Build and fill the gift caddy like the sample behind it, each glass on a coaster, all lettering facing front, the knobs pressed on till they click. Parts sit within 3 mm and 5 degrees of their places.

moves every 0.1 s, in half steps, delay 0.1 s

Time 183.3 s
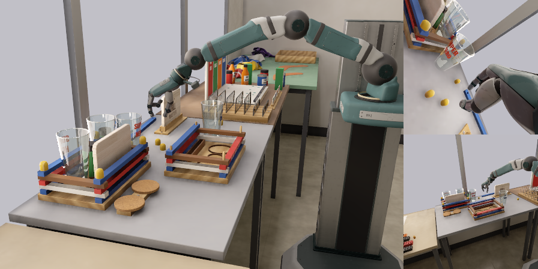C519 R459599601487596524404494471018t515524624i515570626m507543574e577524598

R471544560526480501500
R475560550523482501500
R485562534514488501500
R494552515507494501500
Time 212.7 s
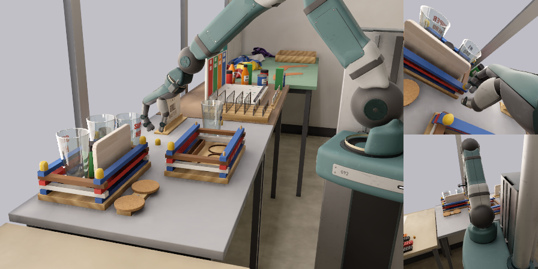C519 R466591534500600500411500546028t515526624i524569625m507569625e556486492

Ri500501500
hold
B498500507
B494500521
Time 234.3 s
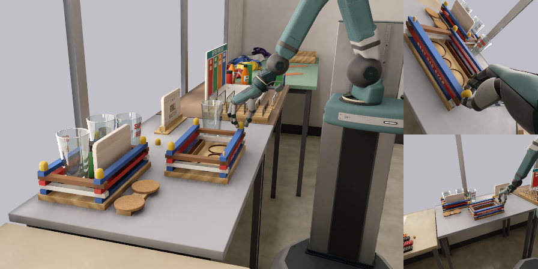C519 R535602582498600502400498496018t515529624i524562626m506562625e611475586

Rt500497500m500504500
Rt500499500i500503500
hold
Rt501501500
R500490500
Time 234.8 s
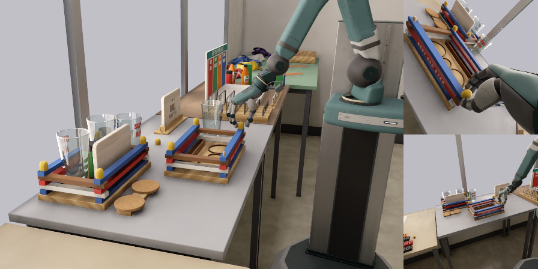C519 R535602582498600502400498496025t514527624i524566626m506566625e611475586

R500480500t501506500i500494500m500495500
R503478498
R505482497t500505500i500494500m500495500
R502490499t500504500i500494500m500494500
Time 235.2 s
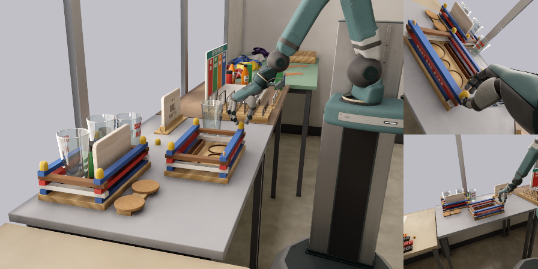C519 R536599581498600502400498496015t516532624i524562626m506562626e616474586

R500496500t500504500
Rt500504500
Rt500503499i499497499m500498499
R500502500t500509497i499495498m500495498
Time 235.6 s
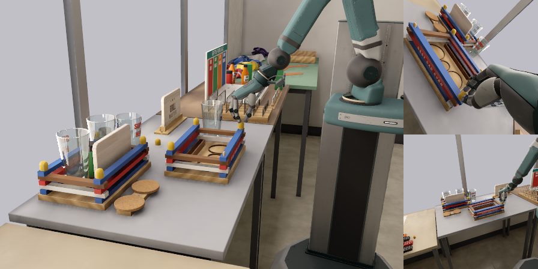C519 R536598581498600502400498496006t516536624i524557626m506557626e617474586

R500504500t499501500i500500499m500499500
R500506500i501501501m500501501
R502510499i501503501
R502520499m500504502
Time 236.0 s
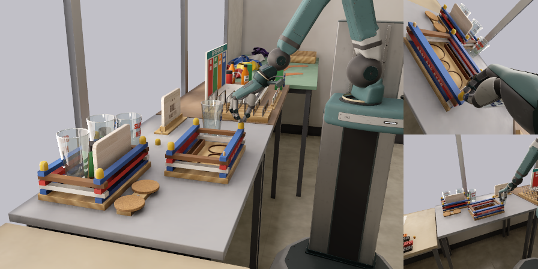C519 R536598581498600502400498496002t515538624i524556626m506553624e616474586

R502528499
R503532498m501506503
R505536497m501508505
R505538497m501509506
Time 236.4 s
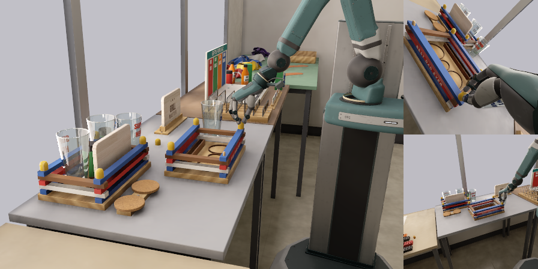C519 R535599582496600502400496496003t515537624i524557625m506552621e613474586

Rt501503499i499498499m501507504
Rt501506498i499497499m500504504
hold
R505530497m500504504
R505508497t501501500i500501500m501507505
R501484497t500492501i500508500m501513505
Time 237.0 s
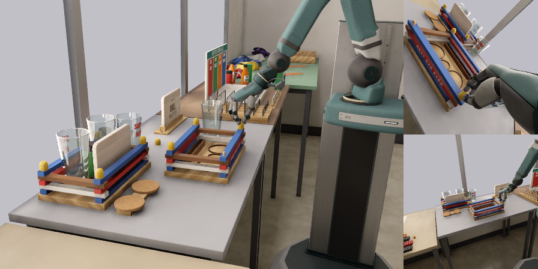C519 R536599582497600502400498496002t515538623i524558625m506554621e615474586

R481466499t500485501i500512500m501516504
R456460504m500512501
R427472509500504500500i500507500
R406486511
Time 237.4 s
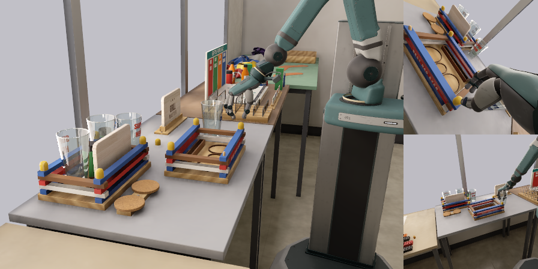C519 R529593582498600502400498497028t515525624i524569625m507569625e615474586

R399496515500504500500
R398498518500506500500
R399500520498506501500
R399500520498506501500
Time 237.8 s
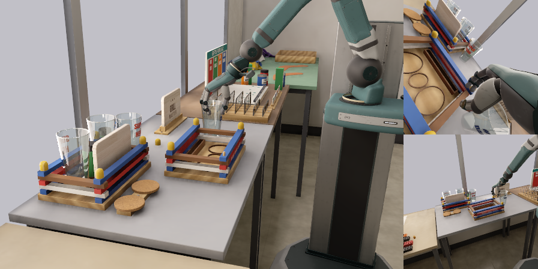C519 R507592585499600501400499501032t515524624i524570625m506570625e599481587

R400502522
R399504524500504500500
R400512526500504500500
R404522526498506501500
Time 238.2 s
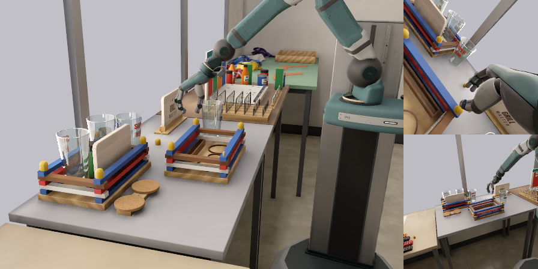C519 R485593590500600501400500504032t515524624i524570625m506570625e584491589

R409534526
R416546526499504503500
R430566523
R448578518501502502500
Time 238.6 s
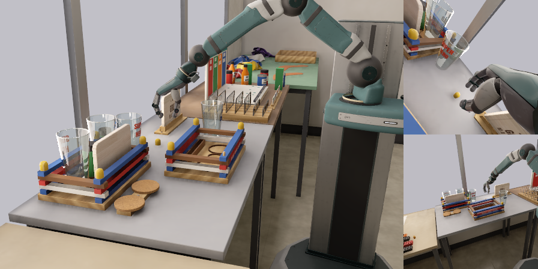C519 R464603596501600500400501508032t515524624i524570625m506570625e569507592

R471572509
R489556504
R497530502
hold
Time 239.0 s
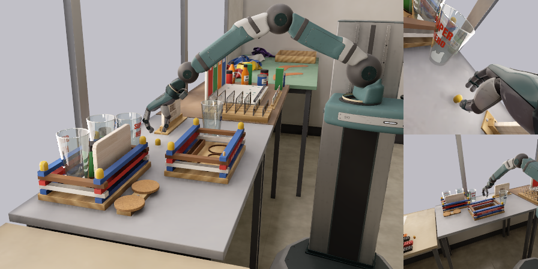C519 R460615598500600500400500508032t515524624i524570625m506570625e564516593

hold
hold
R502520499498502501500
R502538499
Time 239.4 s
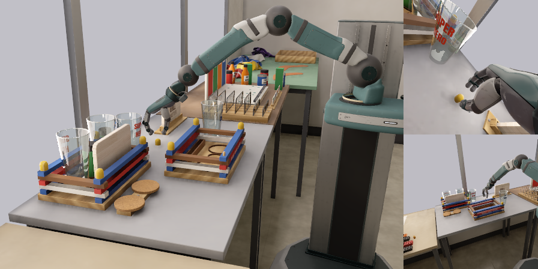C519 R460618598500600500400500509032t515524624i524570625m506570625e563517593

R502540499
R500532500t500505500i500495500m500496500
R502518499
R502508499t500505500i500495500m500496500
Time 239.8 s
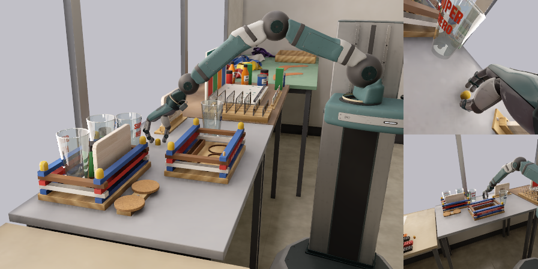C519 R460624597500600500400500509024t515527624i524566625m506567625e561521593

R500502500t500504500i500495500m500496500
Rt500504500m500496500
Rt500501500i500499500m500499500
Rt501506498i499497499m500498499
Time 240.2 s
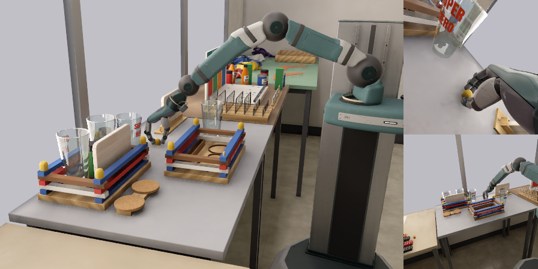C519 R460624598500600500400500509018t515531624i524563625m506564625e561521593

Rt501511497i499495498m500496498
Rt501512496i499494498m500494498
R500494500t501510497
R500470500i499494499
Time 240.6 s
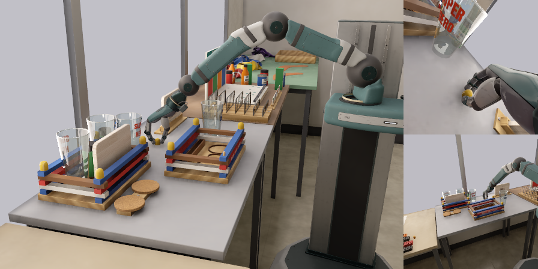C519 R460623598500600500400500509014t516533623i524562625m507563624e561521593

R503442496
R506420483500498500500
R511410466500494500500
R521420443499492498500
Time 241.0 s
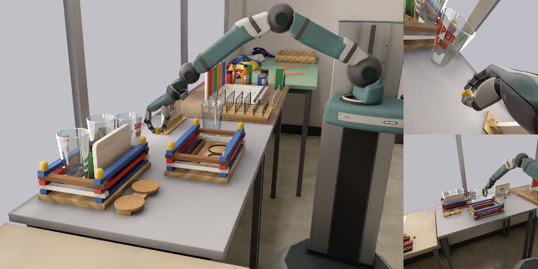C519 R462606592499600500400499506014t516533623i524561625m507562624e567511591

R527434425499488498500
R534452413500486500500
R539468410500484500500
R545480404500484500500
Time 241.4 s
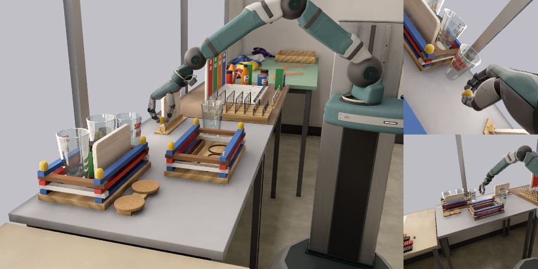C519 R468597576499600500400499497014t516533623i524561625m507562624e574500584

R549488404499484498500
R553494406499484498500
R554498408500482500500
R558500408500482500500
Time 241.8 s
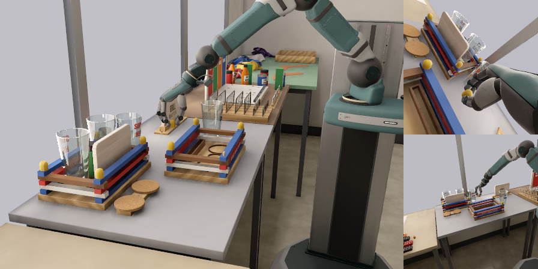C519 R480595556499600500401499484014t516533623i524561625m507562624e581494577

R562500410500482500500
R567500415499482498500
R570500415499482498500
R571500419499482498500
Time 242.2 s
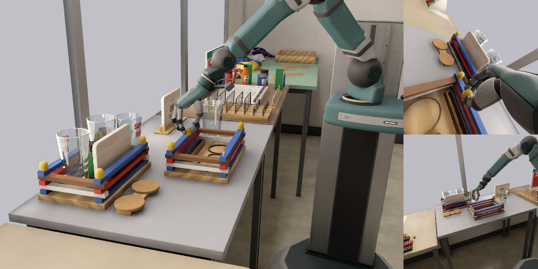C519 R494595538499600500404499471014t516533623i524561625m507562624e588489571

R575500421500482500500
R580500426500482500500
R578502431499482498500
R563510444499486498500
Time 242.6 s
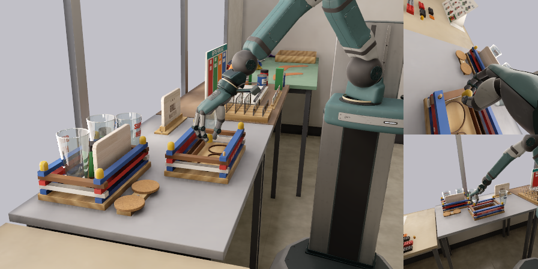C519 R510595523499600500409499458014t516533623i524561625m507562624e596485566

R545520461499490498500t500509497
R525516479500494500500
hold
hold
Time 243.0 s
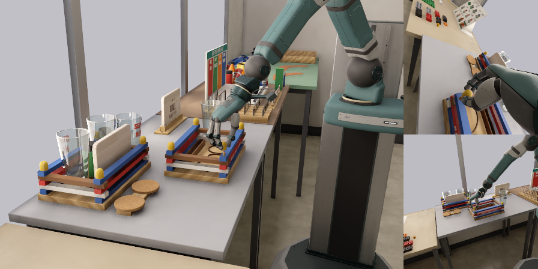C519 R516598518499600500412499453014t515533623i524561625m507562624e597485564

hold
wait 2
R503502501498502501500
R504506503495504503500
R502512503495504503500
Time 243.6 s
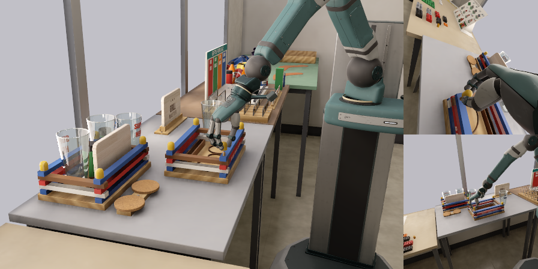C519 R517599517499600498411498454014t515533623i524561625m507562624e597485564

R502516503495504503500
R501518502
R500516500
R500510500
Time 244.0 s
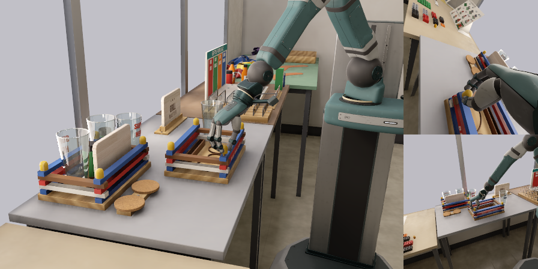C519 R517602518497600496410495457014t515533623i524561625m507562624e595486564

hold
hold
Rt500505499i500498499m500498499
Rt500499500i500499500m500499500
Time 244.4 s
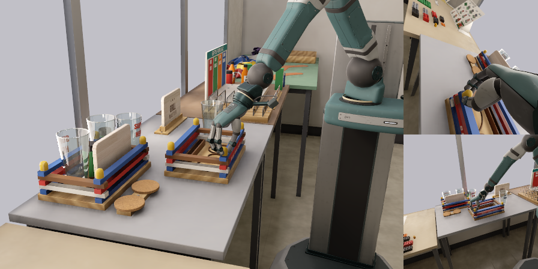C519 R517603518497600496410495457014t515533623i524561625m507562624e595486564

Rt500498500i500502500m500502500
Rt500498500i500503500m500503500
hold
Rt500499500m500501500
R500494500i500503500
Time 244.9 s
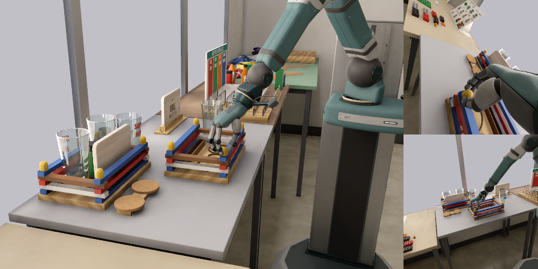C519 R517603518497600496410495456019t515530623i524564625m507565625e595486564

R500486500t500498500m500501500
R501478502t501503501i500496500m500496501
R502476503t501503501i500496500
R504482503i500495500
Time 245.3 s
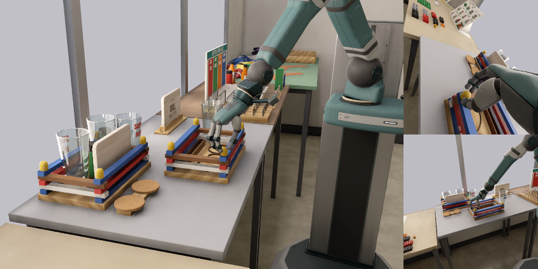C519 R517599518497600496410495457019t515530624i524564625m507564625e598485565

R501492502t500504500i500495500m500495500
Rt500504500m500495500
Rt500504500i500496500
Rt501508498i499496499m500496498
